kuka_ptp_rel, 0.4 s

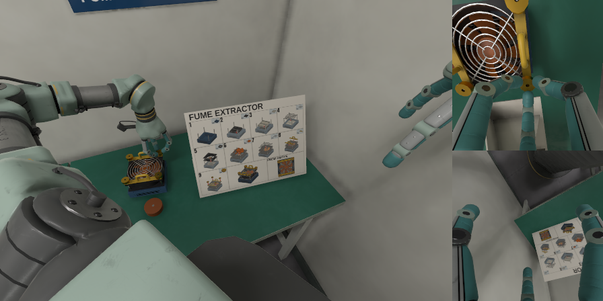R joints 117 20 -85 92 -110 129 120, 448 -56 433, 0 0 -100, 0 100 0, 142, tips 0 -82 147, 71 41 147, -71 41 147. L joints 34 89 -50 100 -119 88 58, 343 564 107, 0 0 -100, 29 96 0, 18, tips 0 17 147, 15 -8 146, -15 -7 146. Torso joints 390. Base. Head 38 46. Camera 88 52 645, 54 43 -72, 62 -79 0

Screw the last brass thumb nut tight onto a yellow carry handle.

L: PTP_REL {A1 -0.29, A2 0.12, A3 0.33, A4 -0.07, A5 0.12, A6 0.09, A7 -49.53}
L: GRIP(2.9)
